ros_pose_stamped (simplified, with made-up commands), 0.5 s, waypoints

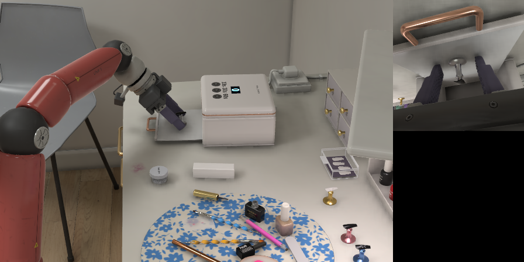R 593 11 27, 42 -49 -76, 76 65 0, 50. Camera -407 -877 752, 67 56 -50, 63 -77 -2
pose: {position: {x: 0.5934, y: 0.0105, z: 0.0266}, orientation: {x: 0.394, y: 0.852, z: -0.144, w: 0.312}}
gripper: {position: 0.0502}

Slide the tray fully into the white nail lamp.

pose: {position: {x: 0.5458, y: 0.0653, z: 0.0493}, orientation: {x: 0.407, y: 0.878, z: -0.106, w: 0.230}}
gripper: {position: 0.0432}
